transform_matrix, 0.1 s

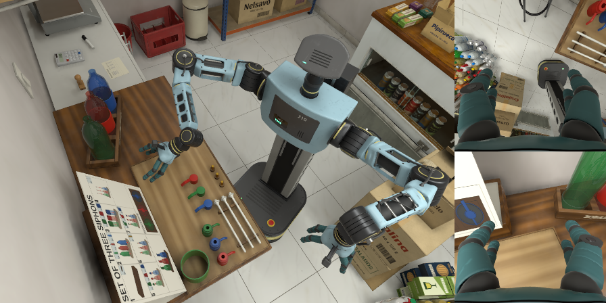R 575 -336 136, 66 -47 -58, -57 -82 1, 109, tips 19 -62 131, 19 62 131, -19 62 131, -19 -62 131. L 465 347 289, 0 0 -100, 0 -100 0, 112, tips 19 66 131, 19 -66 131, -19 -66 131, -19 66 131. Base. Camera 867 230 1165, -45 -31 -84, -64 76 7
right matrix: 0.480 -0.574 0.663 0.575 -0.331 -0.819 -0.469 -0.336 0.812 0.006 -0.583 0.136; gripper: 0.109; thumb: 0.019 -0.062 0.131; index: 0.019 0.062 0.131; middle: -0.019 0.062 0.131; ring: -0.019 -0.062 0.131
left matrix: 1.000 0.001 -0.002 0.465 0.001 -1.000 0.000 0.347 -0.002 0.000 -1.000 0.289; gripper: 0.112; thumb: 0.019 0.066 0.131; index: 0.019 -0.066 0.131; middle: -0.019 -0.066 0.131; ring: -0.019 0.066 0.131
base: 0.000 0.000 0.000

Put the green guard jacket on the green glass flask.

right matrix: 0.536 -0.384 0.752 0.596 -0.224 -0.923 -0.312 -0.274 0.814 -0.001 -0.581 0.136; thumb: 0.018 -0.062 0.131; ring: -0.019 -0.062 0.132
left matrix: 1.000 0.001 -0.001 0.465 0.001 -1.000 -0.001 0.347 -0.001 0.001 -1.000 0.289
